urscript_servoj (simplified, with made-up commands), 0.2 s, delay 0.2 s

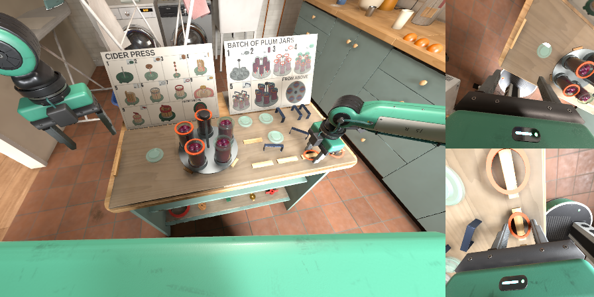R joints 103 67 -119 119 -94 72 -50, 481 -350 26, 0 1 -100, -98 -18 0, 48. L joints 110 72 -91 130 107 -100 90, 408 321 228, 0 0 -100, 50 -86 0, 82. Torso joints 557. Camera 128 -2 540, 60 -1 -80, -2 -100 0
right: servoj([1.7976, 1.1746, -2.0740, 2.0728, -1.6362, 1.2620, -0.8702])
right: rq_move(145)
left: servoj([1.9235, 1.2555, -1.5804, 2.2690, 1.8667, -1.7478, 1.5668])
left: rq_move(64)
set_torso([0.557])

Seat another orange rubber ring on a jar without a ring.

right: servoj([1.7981, 1.1748, -2.0733, 2.0730, -1.6349, 1.2635, -0.8704])
right: rq_move(174)
